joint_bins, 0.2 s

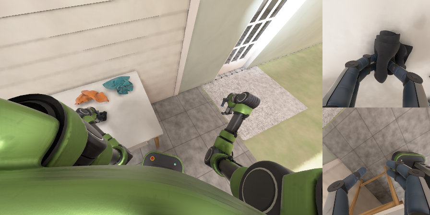R joints 19 12 107 17 -82 156, 561 -348 946, 0 0 -100, -99 -15 0, 45, tips 0 -32 145, 12 31 147, -12 31 147. L joints 63 -3 106 24 -70 143, 305 573 839, 0 0 -100, 89 46 0, 12, tips 0 26 145, 12 -3 146, -12 -2 146. Torso joints 658. Base. Camera 96 15 1645, 47 11 -88, 22 -97 0

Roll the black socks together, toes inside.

128 128 128 128 128 128 91 128 128 128 128 128 128 128 128 128 120 143 119 112 105 141 0 128 128 128 128 128 128 128 128 128 128 128 128 128
